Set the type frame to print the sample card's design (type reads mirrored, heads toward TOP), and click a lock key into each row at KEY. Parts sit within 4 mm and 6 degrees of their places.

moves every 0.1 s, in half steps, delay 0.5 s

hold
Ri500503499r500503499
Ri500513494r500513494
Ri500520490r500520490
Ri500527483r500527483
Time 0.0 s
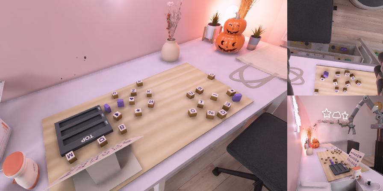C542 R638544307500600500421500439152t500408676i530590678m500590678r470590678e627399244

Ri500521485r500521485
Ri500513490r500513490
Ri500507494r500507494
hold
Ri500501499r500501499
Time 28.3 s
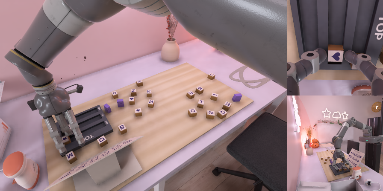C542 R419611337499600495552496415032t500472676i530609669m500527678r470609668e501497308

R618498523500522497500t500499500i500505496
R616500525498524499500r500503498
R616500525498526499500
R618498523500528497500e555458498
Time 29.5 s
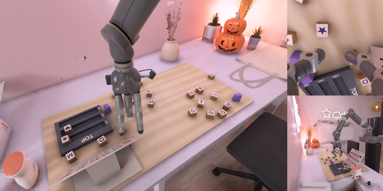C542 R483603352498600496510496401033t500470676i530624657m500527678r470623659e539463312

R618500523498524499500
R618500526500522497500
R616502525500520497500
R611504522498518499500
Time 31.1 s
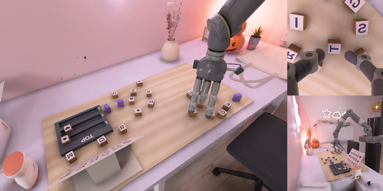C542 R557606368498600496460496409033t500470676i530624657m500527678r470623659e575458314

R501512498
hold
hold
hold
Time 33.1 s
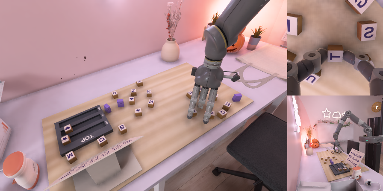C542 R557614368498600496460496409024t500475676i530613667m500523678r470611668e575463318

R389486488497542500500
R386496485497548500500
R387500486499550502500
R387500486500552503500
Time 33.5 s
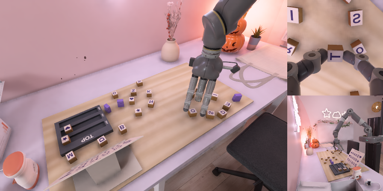C542 R550602367498600496453496412024t500475676i530608669m500523678r470612667e572457313

R387500486500554503500
R386500485499558504500
R388500485499558504500
R390500486500558503500
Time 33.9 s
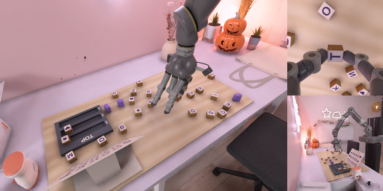C542 R526599364496600496426494433024t500475676i530607669m500523678r470612667e558455310

R387500486500560503500
R386500485500560503500
R388498485502560504500
R388500485503558503500e419524459
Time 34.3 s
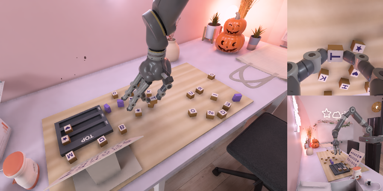C542 R501599361493600498405492470024t500475676i530607669m500523678r470612667e543457307

R386500485503556503500e416530456
R386500485503556503500e421536457
R387500486503554503500e425542458
R388500485503548503500e429550459
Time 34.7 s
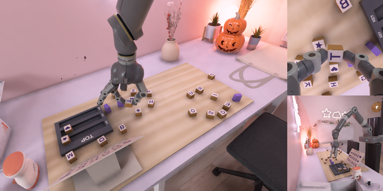C542 R476599358491600501402491515024t500475676i530607669m500523678r470612667e527460302

R386502485503546503500e432558462
R390508486503542503500e436566470
R400514487502534501500e444570475
R427524489502522501500
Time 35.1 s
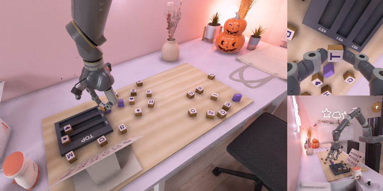C542 R451599354492599506418489556024t500475676i530607669m500523678r470612667e509467293

R456530496502512501500
R482520500
R496506502500500503500
R500498500
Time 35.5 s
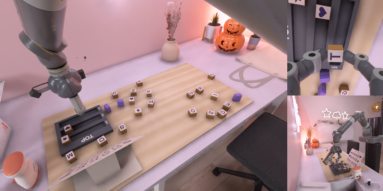C542 R429600351493599510439488578024t500475676i530607669m500523678r470612667e494480285

hold
R500502500
R503510500
R504520501
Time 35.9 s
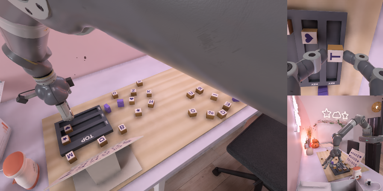C542 R418605350495599511448488585024t500475676i530607669m500523678r470612667e487492283

R502522501
R500518500
R501510498
R503504497
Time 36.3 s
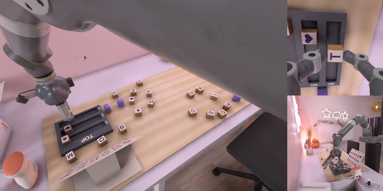C542 R418606349494599511448487584024t500475676i530607669m500523678r470612667e488491283

R501502498497500500500
R500504500494500498500
R499506504491500495500
R496506505490500494500
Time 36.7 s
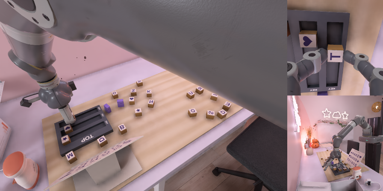C542 R418610350494599511448488584024t500475676i530607669m500523678r470612667e487494284

R499504504493500496500
R499502502
hold
hold
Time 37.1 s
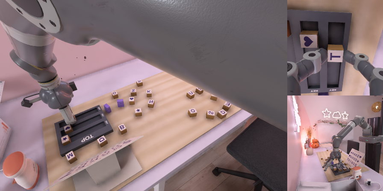C542 R418611349495600508448491585024t500475676i530607669m500523678r470612667e487495285

R500500500498500499500
hold
R502500501
hold
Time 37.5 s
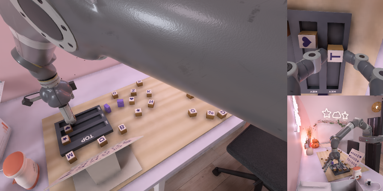C542 R418611350497600504448495585024t500475676i530607669m500523678r470612667e487500288

hold
Rt500502499m500497499r500501499
Rt500501500m500499500r500501500
Rt500498500m500502500
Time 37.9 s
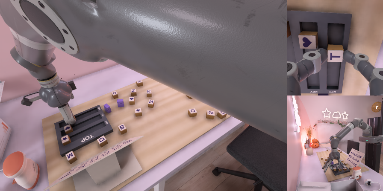C542 R418611350498600503448496585024t500475676i530607669m500523678r470612667e487501289

Rt500497500m500503500r500501499
Rt500497500m500503500r500500501
Rt500497500i500502499m500502500r500502499
Ri500509494r500506495
Ri500512492r500507495
R501484496500502500500i500511492r500505496
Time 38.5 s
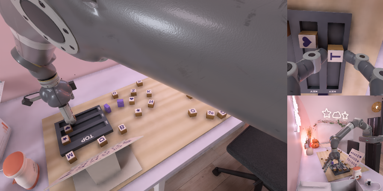C542 R418611350498600503448496585026t500475676i530607669m500524678r470611668e487501289

R503454487500508500500i500508494r500505496
R510440464502530501500i500505496r500507494
R520452435500560500500i500503497
R523472419500580500500t500502500m500498500r500504496
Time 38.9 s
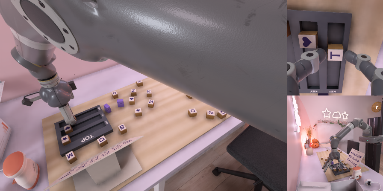C542 R418611350498600503448496585032t500471676i530610668m500527678r470614666e487501289

R522488421500586497500
R523496425500588497500i500501499m500499500
R523502425498588499500r500504496
R523506422500584500500e489488419
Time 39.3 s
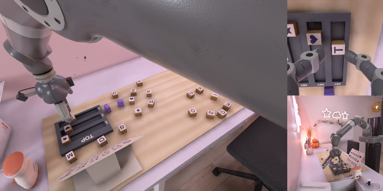C542 R419604346498600504457496590033t500471676i530623658m500527678r470621661e488492284

R524514420501582498500
R519522429500566497500
R515532452498540499500
R510530477498520499500
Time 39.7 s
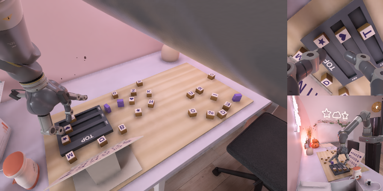C542 R424600329500600504519496598030t500472676i530624657m500525678r470621660e486482267

R504516490
hold
hold
hold
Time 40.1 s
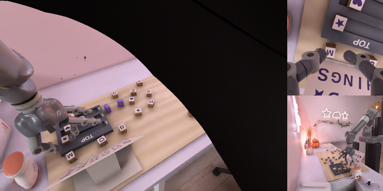C542 R429602314502600504568496573029t500473676i530624657m500525678r470622660e485480250

R500514500
R501526498500498500500
R503532500
R503528500
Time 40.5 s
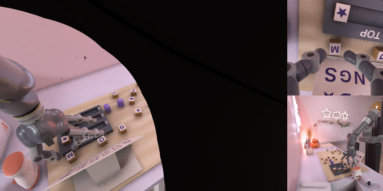C542 R431607309504600503577496563029t500473676i530624657m500525678r470622660e484481248

R500520500
R500510500
hold
R503502500
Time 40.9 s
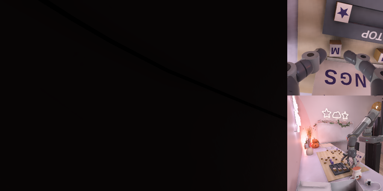C542 R431609309504600503577496564029t500473676i530624657m500525678r470622660e483483249

Rt500505500m500496500r500503497
R500500500t500506500m500495500
Rt500506500m500495500
Rt500505500m500495500
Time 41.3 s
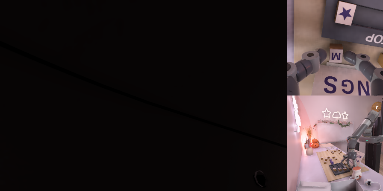C542 R431614309504600503577495564029t500473676i530624657m500525678r470622660e482485249

Rt500503499i500499501m500496499r500503497
Rt500503498i500495504m500494497r500500499
Ri500493506r500498502
Ri500493506r500498502
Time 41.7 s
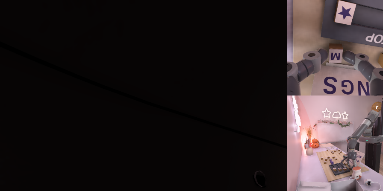C542 R431614309504600503577496564023t500476676i530624657m500523678r470621660e482485249

Ri500493505m500495499r500499501
Ri500492506r500499501
Ri500492505
R500496500
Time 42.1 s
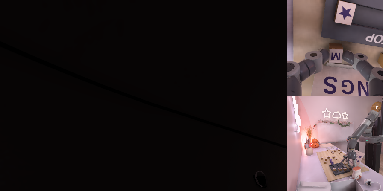C542 R431614309504600503577496564020t500478676i530623658m500521678r470619662e482485249

R500470500
R502442507502500501500
R505430534506506505500
R510438565510512506500
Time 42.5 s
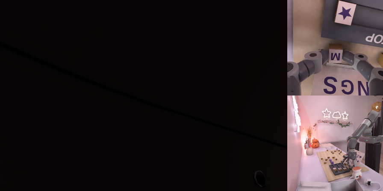C542 R431614309504600503577496564020t500478676i530613666m500521678r470616664e482485249

R516470585512518508500
R516500588512518508500
R513524564509512505500
R505530536506506502500
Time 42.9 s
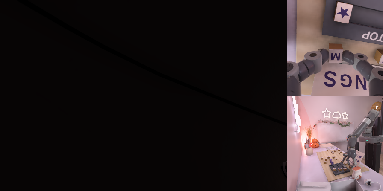C542 R431610309503600503577496564020t500478676i530608669m500521678r470616664e484481248

R502522515
hold
R501500498502500501500
hold
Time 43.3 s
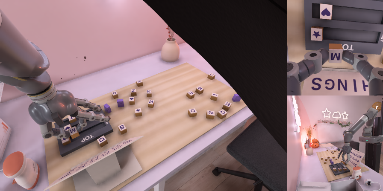C542 R434601326498599511584495554020t500478676i530608669m500521678r470616664e486479252

hold
R499510502
R497520503501498498500
R499522502
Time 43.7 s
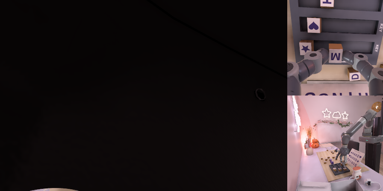C542 R434605331498599514585495552020t500478676i530608669m500521678r470616664e484482255

R500518500
R501510498
R501506498
R503504497498500499500
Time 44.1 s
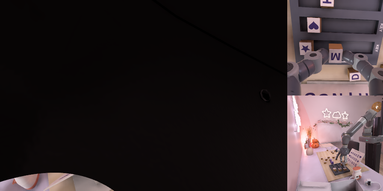C542 R434606331497599514585495552020t500478676i530608669m500521678r470616664e484482255

R501502498494500498500
R497504503488500495500
R496508507484500491500
R496510507487500491500
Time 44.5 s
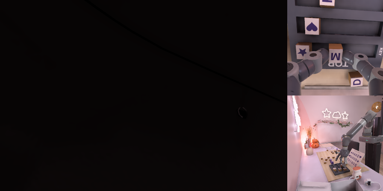C542 R434610331498599515585494552020t500478676i530608669m500521678r470616664e483485255

R499508504490500494500
hold
hold
R500500500
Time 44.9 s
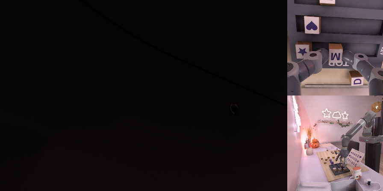C542 R434610331500599510585495553020t500478676i530608669m500521678r470616664e482486258

hold
Rt500502499i500499501m500496498r500499501
Rt500501500i500500501m500499500r500499500
Rt500499500i500500499m500501500r500501500
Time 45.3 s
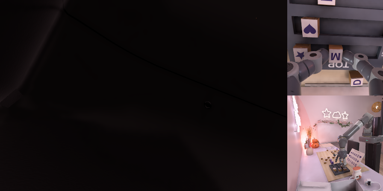C542 R434612332505600503585494553020t500478676i530608669m500521678r470616664e481491263

Rt500498500i500500499m500502500r500502499
Rt500497500i500500499m500503500
Ri500501500
Rt500498500i500506497r500503497
Ri500509494r500506495
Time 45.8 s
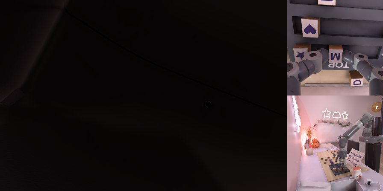C542 R434612332505600503585494553021t500477676i530608669m500522678r470613666e481491263

R502496501i500511492r500507494
R508476509500502500500i500510492r500506495
R517456523500504500500i500507494
R537456549500508500500i500505496
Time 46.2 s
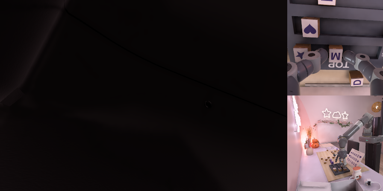C542 R434612332505600503585494553027t500475676i530609668m500525678r470616664e481491263

R556468573500514500500t500497500m500502500r500501499
R564484582500518500500
R567492585500520500500e513506549
R567498585500522500500e512512553
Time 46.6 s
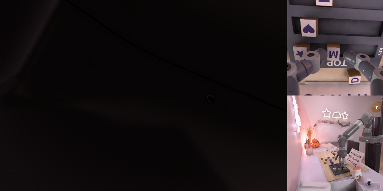C542 R435609333505600503585494552028t500474676i530621660m500525678r470623658e482490264

R567500585500522500500e515514556
R567500585499522502500e518516558
R567500585499524502500e521520561
R567500585502522501500
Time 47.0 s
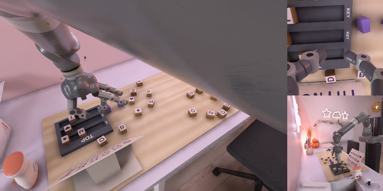C542 R446603349505600502590495542032t500472676i530625657m500526678r470624657e485486271

R566502582502520501500
R562504578500518500500
R556508573500514500500
R543514557502508501500
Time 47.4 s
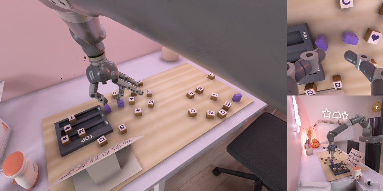C542 R461603368505600501596495526033t500471676i530625657m500527678r470624657e489489283

R528516535502504501500
R512510516
hold
R500500500
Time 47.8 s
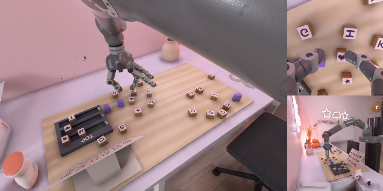C542 R475603386505600500599495512033t500471676i530625657m500527678r470624657e494494297

hold
R500502497
R501514496501502498500
R502528494
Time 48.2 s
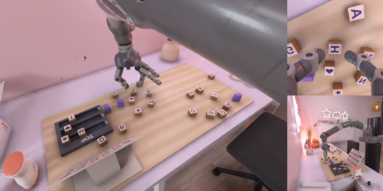C542 R480606393504600500600496509033t500471676i530625657m500527678r470624657e498498304

R501532496
R501530498
R500520500
R500512500
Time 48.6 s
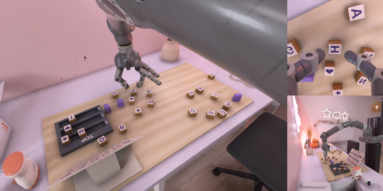C542 R480607393504600500600496509033t500471676i530625657m500527678r470624657e498498304

hold
hold
Rt500504500m500495500
Rt500505500m500494500
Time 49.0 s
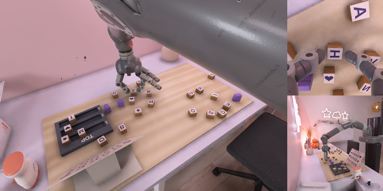C542 R480613392505600500600495508033t500471676i530625657m500527678r470624657e497501304

Rt500505500m500494500
R500500500t500505500m500499500
Rt500502499i500498502m500495498r500499501
Rt500503498i500493506m500493497r500493506
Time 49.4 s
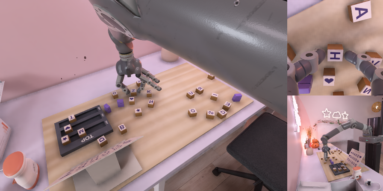C542 R480614392505600501600495508033t500471676i530625657m500527678r470624657e497502305

Rt500504498i500493506m500491497
Ri500492506m500493498r500492506
Ri500493505r500492506
Ri500493505r500492505
Rt500504499i500493505r500493505
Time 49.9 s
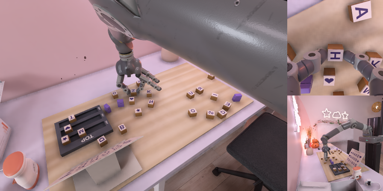C542 R480614392505600501600495508025t500475676i530624657m500523679r470624657e497502305

R500494500
R500470500
R495446496500496500500
R470436479500476500500
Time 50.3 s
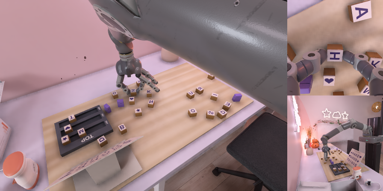C542 R480614392505600501600495508024t500475676i530615665m500522678r470615665e497502305

R444442461500454497500
R426462451501436496500
R424482450501426496500
R426494451501422496500
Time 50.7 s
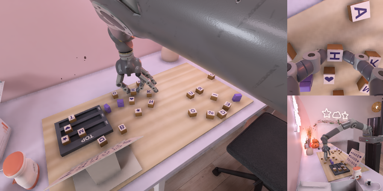C542 R480612392505600501600495508024t500475676i530609669m500522678r470608669e497501304

R432498454500422497500
R434500453501422498500
R438500456503422500500
R436500455503422500500e493486475
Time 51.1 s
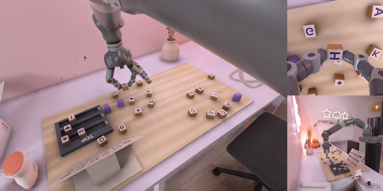C542 R470600385505600503592494538024t500475676i530608669m500522678r470608670e495492297

R435500456503422500500
R432502454503424500500
R432502454503424500500
R429508451504428501500
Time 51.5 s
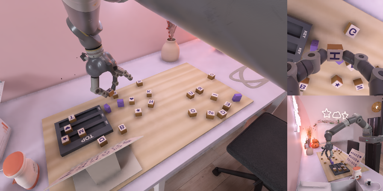C542 R456599376505600507560492580024t500475676i530608669m500522678r470608670e493487291

R430516452503436503500
R448522465502456501500
R470526479500478500500
R487518491
